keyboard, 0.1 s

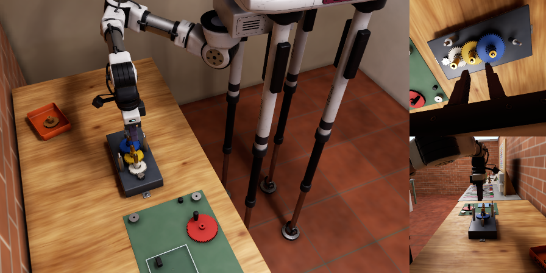R -214 846 813, -1 100 -1, -30 0 95, 27. Base. Camera 1850, 1 73 69, 100 -1 0

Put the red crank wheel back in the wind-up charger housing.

> d15 f4 s17 e3 z2
